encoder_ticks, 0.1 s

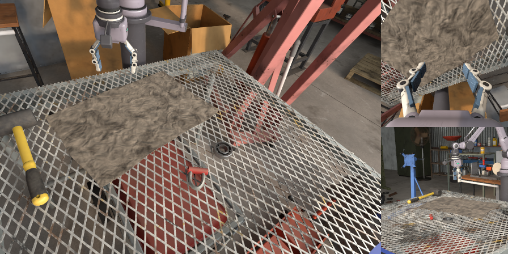R joints -13 22 138 -1 92 -1, 393 87 176, -4 -2 -100, 24 -97 1, 85. Camera 945 345 553, -70 -1 -72, -14 98 13
1901,2302,3614,2040,3098,2034,85

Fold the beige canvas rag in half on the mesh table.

1919,2374,3619,2027,3111,1913,77
